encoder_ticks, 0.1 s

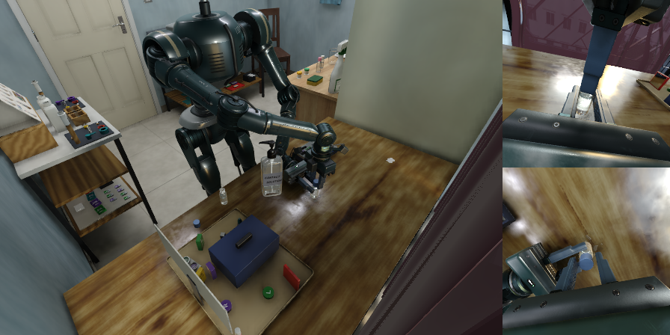R joints 72 0 -96 44 -98 73 -23, 557 -21 78, 0 0 -100, 93 -36 0, 35. L joints 35 9 -87 62 -60 -53 -61, 552 -20 45, 96 -22 -14, -22 -97 1, 26. Torso joints 452. Base. Camera 854 -678 744, -53 55 -65, 75 66 -5
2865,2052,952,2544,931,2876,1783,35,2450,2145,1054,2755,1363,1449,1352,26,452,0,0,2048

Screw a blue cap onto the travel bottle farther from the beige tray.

2866,2049,950,2538,933,2875,1713,35,2450,2145,1054,2755,1363,1449,1352,22,452,0,0,2048
